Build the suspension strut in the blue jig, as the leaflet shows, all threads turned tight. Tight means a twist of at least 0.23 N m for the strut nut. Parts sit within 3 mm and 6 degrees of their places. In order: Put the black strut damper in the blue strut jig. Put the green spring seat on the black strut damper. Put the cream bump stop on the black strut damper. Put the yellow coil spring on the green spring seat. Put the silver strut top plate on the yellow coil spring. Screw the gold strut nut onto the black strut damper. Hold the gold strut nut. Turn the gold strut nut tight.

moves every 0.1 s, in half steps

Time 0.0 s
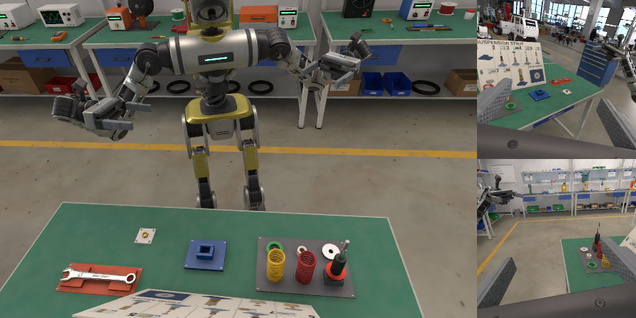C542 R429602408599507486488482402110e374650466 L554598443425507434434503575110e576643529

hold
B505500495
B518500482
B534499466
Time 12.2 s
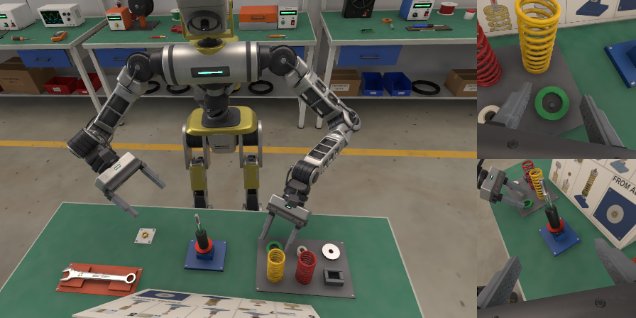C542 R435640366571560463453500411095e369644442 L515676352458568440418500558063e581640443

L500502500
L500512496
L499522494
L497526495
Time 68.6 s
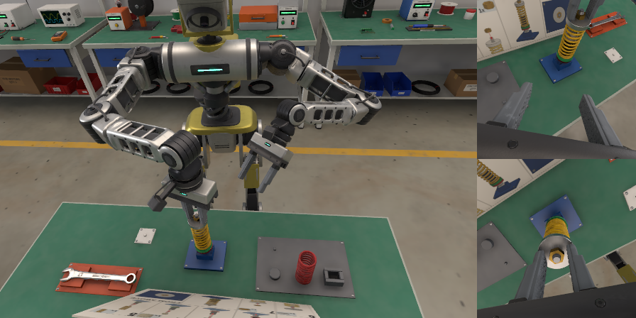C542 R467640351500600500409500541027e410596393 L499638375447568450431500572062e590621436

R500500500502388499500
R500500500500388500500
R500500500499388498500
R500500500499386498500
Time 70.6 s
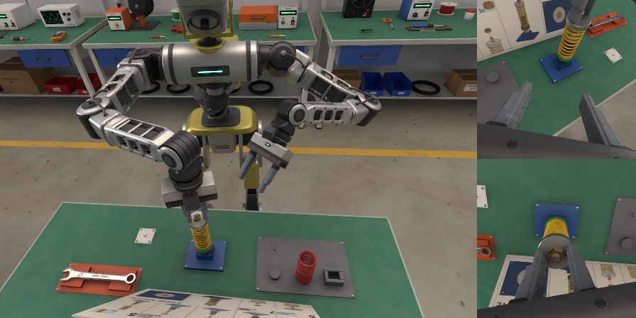C542 R467640351500600501598500520027e409592393 L499638375447568450431500572062e590622435

R500500500500500500473
hold
hold
R500500500
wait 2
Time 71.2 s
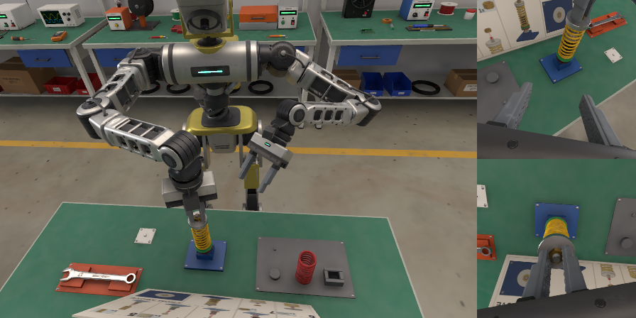C542 R467640351500600501598500520016e409592393 L499638375447568450431500572062e590622435

R500500500500536500500
R500500500500572500500
R500500500498594501500
R500500500498606501500
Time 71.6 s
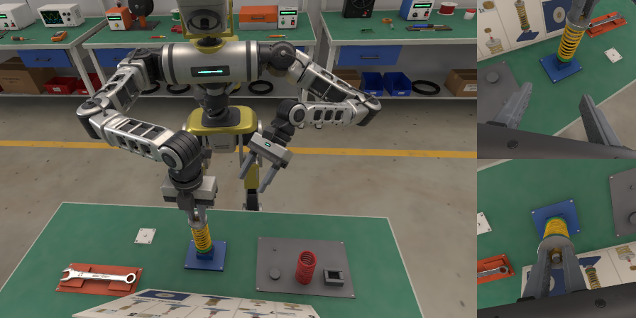C542 R467640351500600501599500485016e409593393 L499638375447568450431500572062e590622435

R497500499500612500500
R497500499500614500500
R500500500501612502500
R500500500501612502500
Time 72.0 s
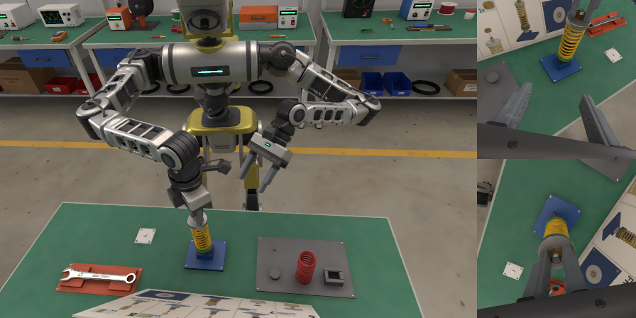C542 R467640351500600500547500412016e409593393 L499638375447568450431500572062e590622435

R500500500501614502500e504508500
R498500501500614500500
R501500502501612502500
R500500500501612502500
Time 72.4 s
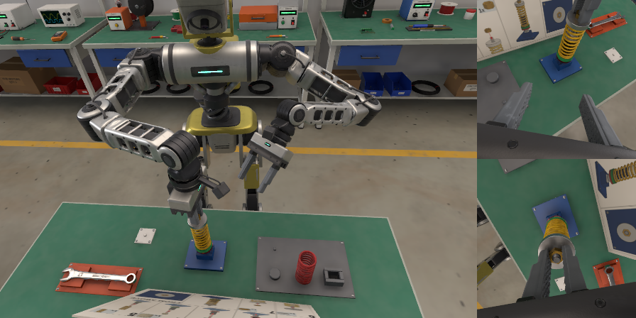C542 R467640351500600500466500406016e409594393 L499638375447568450431500572062e590622435

R500500500501612502500
R498500501500612500500
R500500500500614500500
R500500500501614502500
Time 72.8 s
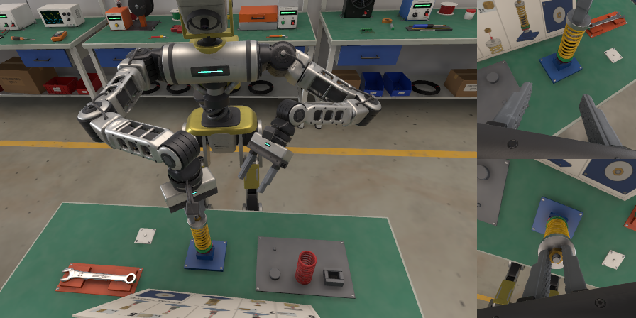C542 R467640351500600500407500462016e409595393 L499638375447568450431500572062e590622435

R500500500501612502500
R500500500500612500500e503514501
R500500500500612500500
R501500502501614502500
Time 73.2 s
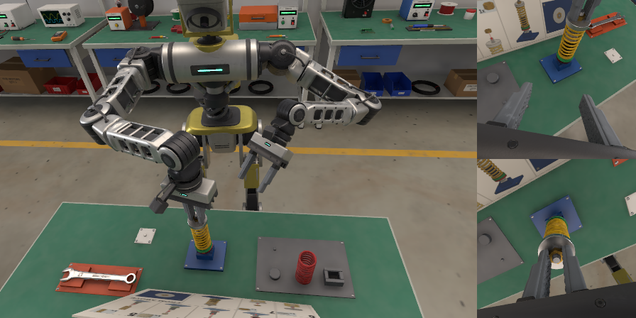C542 R467640351500600500410500543016e410597393 L499638375447568449431500572062e590621436

R501500502501614502500
R500500500500612500500
R500500500500612500500
R500500500501610502500
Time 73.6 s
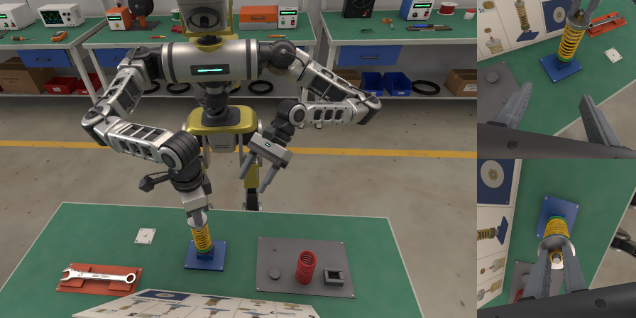C542 R467640351500600500472500596016e410598393 L499638375447568450431500572062e590621436

R500500500501602502500
R500500500500586500500
R498500501500550500500
R498500501500518500500
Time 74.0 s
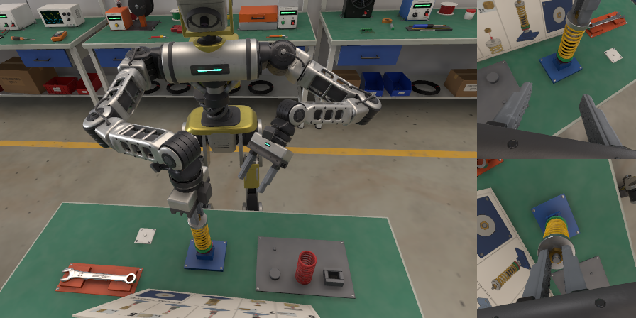C542 R467640351500600500531500595016e411599393 L499638375447568450431500572062e590621436

R500500500
hold
R500500500501500502511
hold
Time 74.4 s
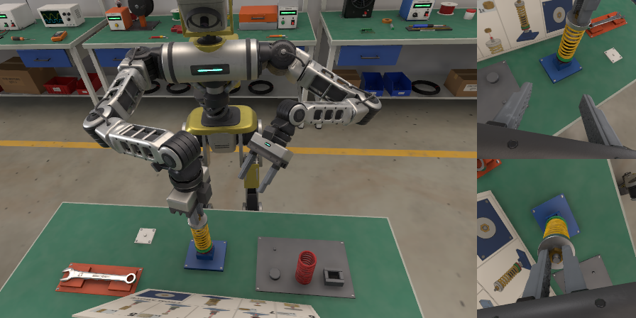C542 R467640351500600500533500595022e411599393 L499638375447568449431500572062e590621436

hold
hold
R500500500500494500500
R500500500499464498500
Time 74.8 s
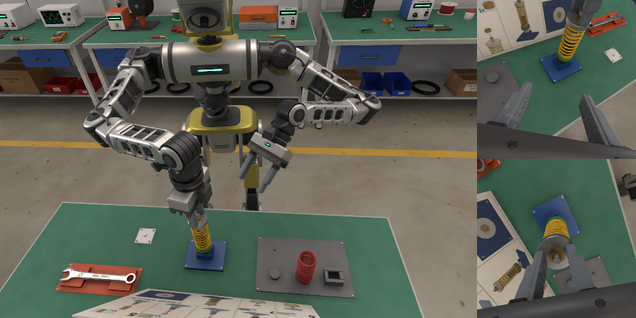C542 R467640351499600501531500595027e411599393 L499638375447568450431500572062e590621436

R500500500499432498500
R500500500500406500500
R501500502500394500500
R500500500500388500500
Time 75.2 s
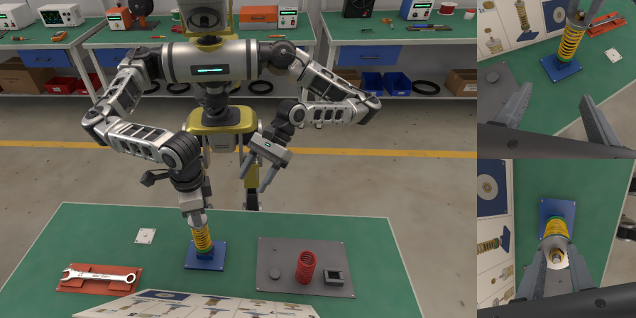C542 R467640351500600500469500595027e410598393 L499638375447568450431500572062e590621436

R500500500500388500500
R500498500500388500500
R500500500500386500500
R500500500500386500500
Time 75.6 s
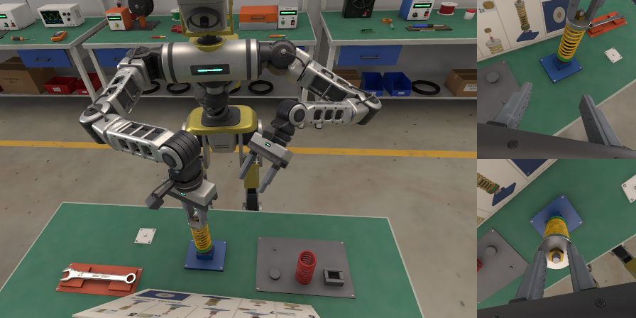C542 R467640351500600500408500540027e410596393 L499638375447568450431500572062e590621436

R500500500502388499500
R500498500500388500500
R500500500500388500500
R500500500500388500500
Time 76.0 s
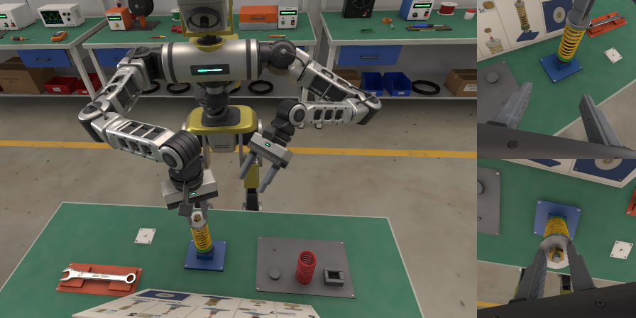C542 R467640351499600500409500459027e410595393 L499638375447568450431500572062e590621436

R500500500502388499500
R500500500502386499500
R499500498499386498500
R500500500499388498500
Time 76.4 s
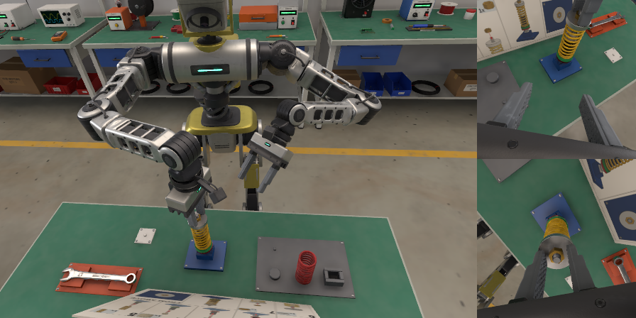C542 R467640351500600500470500405027e409594393 L499638375447568450431500572062e590621436

R500498500500388500500
R500498500500388500500
R500500500500388500500
R500502500500386500500
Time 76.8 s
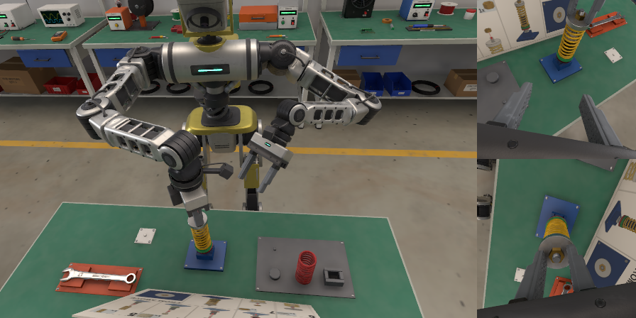C542 R467640351500600500550500413027e409593393 L499638375447568450431500572062e590621436

R500500500500386500500
R500500500500388500500
R500500500502390499500e502502499
R500500500502398499500
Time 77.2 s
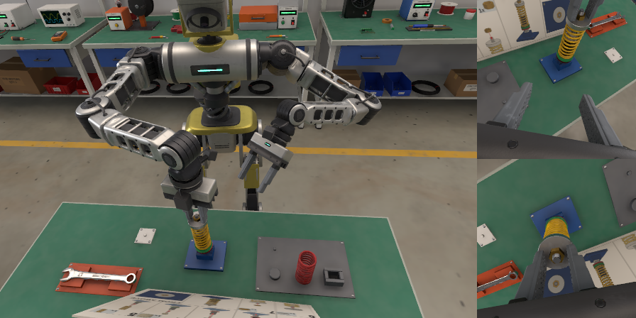C542 R467640351500600500598500479027e409592393 L499638375447568449431500572062e590621435

R500498500500414500500
R500498500500450500500
R500500500
R500500500500498500500
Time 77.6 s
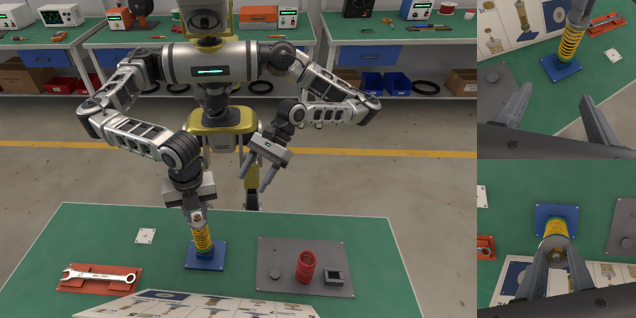C542 R467640351500600501598500519027e409592393 L499638375447568449431500572062e590621435

R500500500500500500473
hold
hold
hold
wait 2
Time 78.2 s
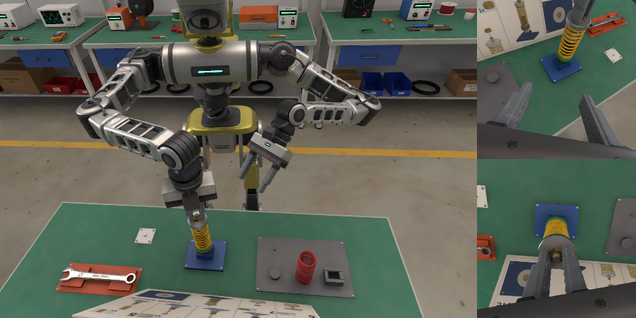C542 R467640351500600501598500520016e409592393 L499638375447568450431500572062e590621435

R500500500498542501500
R500500500498584501500
R499500498500600500500
R499500498500600500500
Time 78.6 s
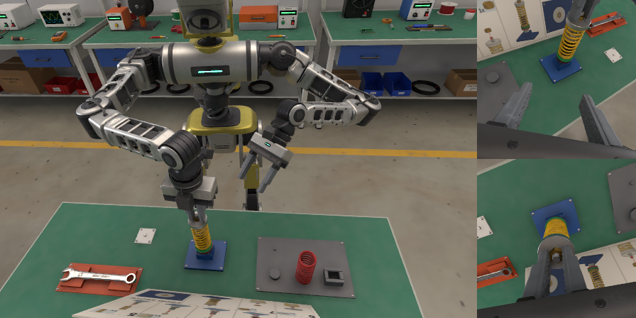C542 R467640351500600500598500480016e409593393 L499638375447568450431500572062e590621435

R500500500501600502500
R500500500499600503500
R498500501498600501500
R498500501500600500500
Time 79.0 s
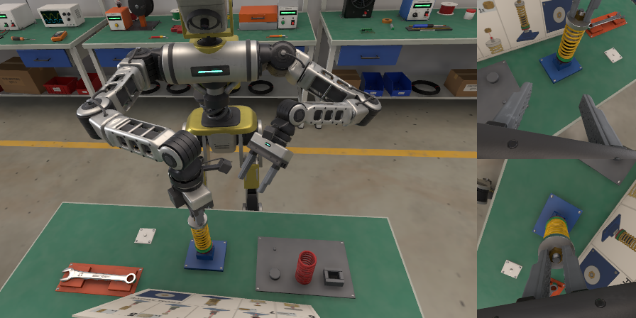C542 R467640351500600500559500419016e409593393 L499638375447568450431500572062e590621435

R500500500500600500500e503510501 Le498500501
R500500500501602502500
R500500500501602502500
R500500500500600500500
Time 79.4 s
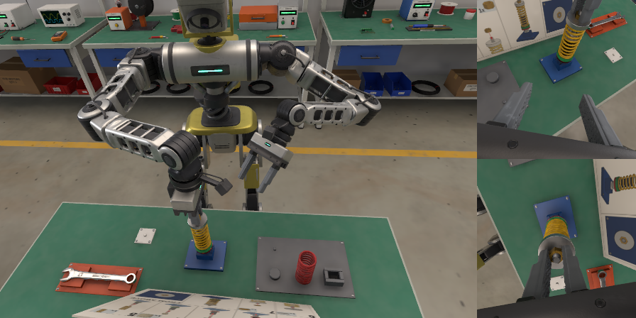C542 R467640351500600500478500402016e410594393 L499638375447568450431500572062e590621435

R500500500500600500500
R500500500500600500500
R500500500500600500500
R500500500500600500500
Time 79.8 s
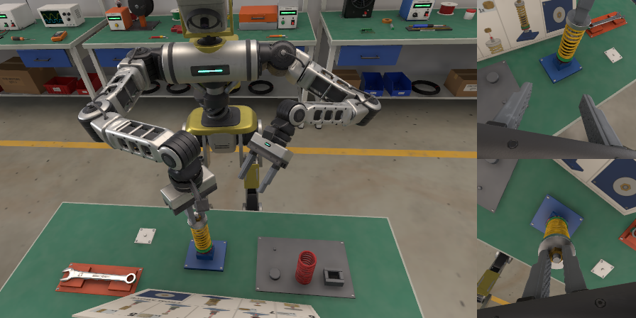C542 R467640351500600500418500443016e410595393 L499638375447568450431500572062e590622435

R500500500500602500500
R500500500501602502500
R500500500501600502500
R500502500500600500500
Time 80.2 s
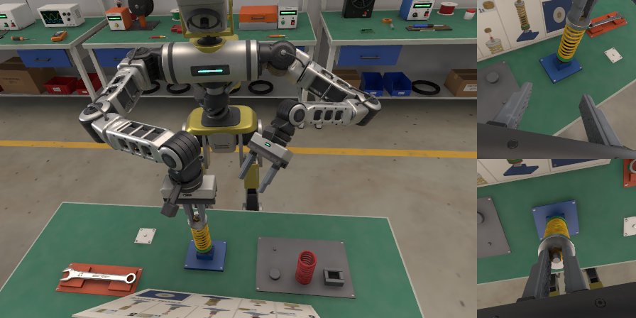C542 R467640351500600501401500514016e410596393 L499638375447568450431500572062e590621435

R500502500500600500500
R500502500500594500500
R500502500500562500500
hold
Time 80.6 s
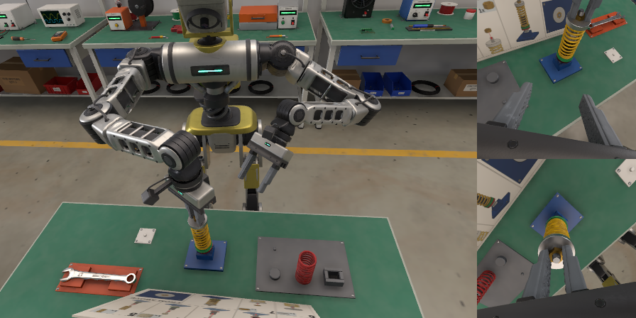C542 R467640351500600500427500568016e410596393 L499638375447568449431500572062e590621435

hold
R500500500500504500500
hold
hold
R500500500500502500514
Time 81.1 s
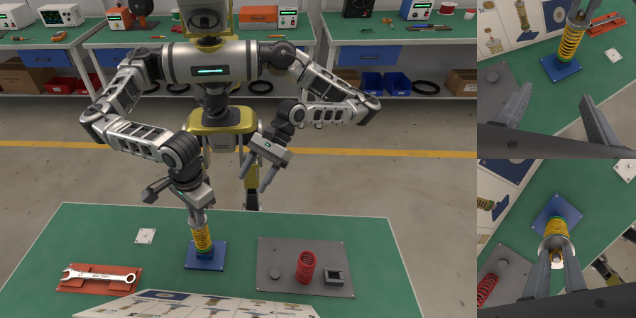C542 R467640351500600500428500569018e410596393 L499638375447568450431500572062e590622435

hold
hold
hold
R500496500500502500512
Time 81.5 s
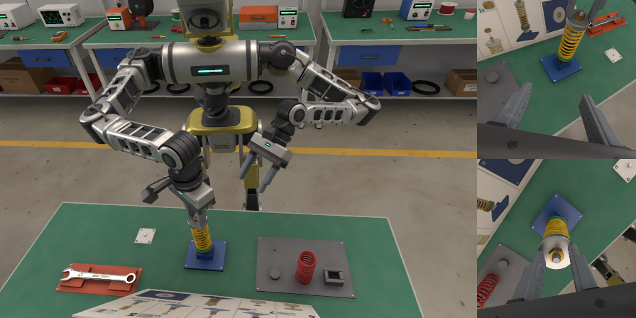C542 R467640351500600500429500570042e410596393 L499638375447568450431500572062e590621435

R500478500
R498458505497500499503
R488456529489500497500
R477468555480500492500e424512515
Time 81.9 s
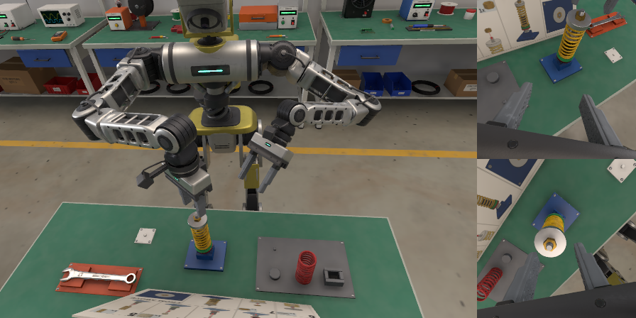C542 R465632355502600495429505570046e406594394 L500638375447568450431500572062e590621435

R469478570476500488500e410520522
R468484576473500487500
R468486576474500489500
R470484572474500489500
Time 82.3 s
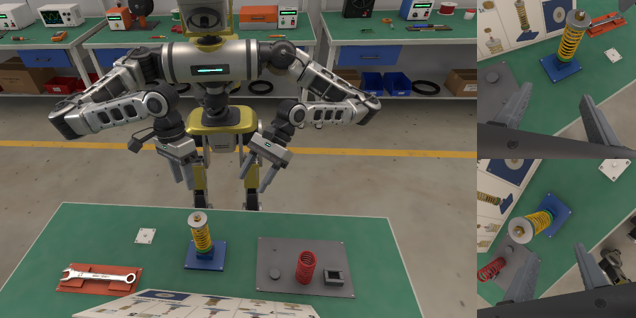C542 R458628371510596474430526567046e387597399 L499638375447568450431500572062e590621436

R476488558479500491500
R483494541487500493500
R491498523
hold
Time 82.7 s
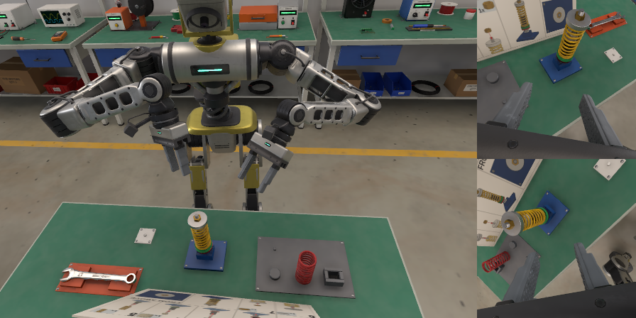C542 R455627378515593466432534565046e379598404 L499638375447568450431500572062e590621436

R500500500500500500500
hold
hold
hold
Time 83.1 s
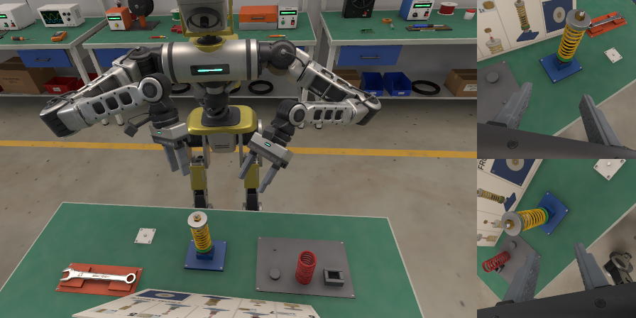C542 R455627378515593466432534565046e379598404 L499638375447568450431500572062e590621436

hold
hold
hold
hold
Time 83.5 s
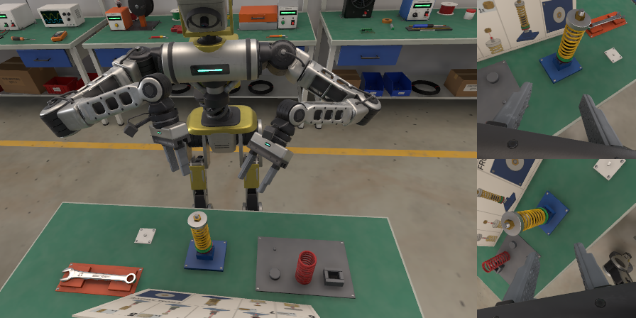C542 R455627378515593466432534565046e379598404 L499638375447568449431500572062e590621436

done
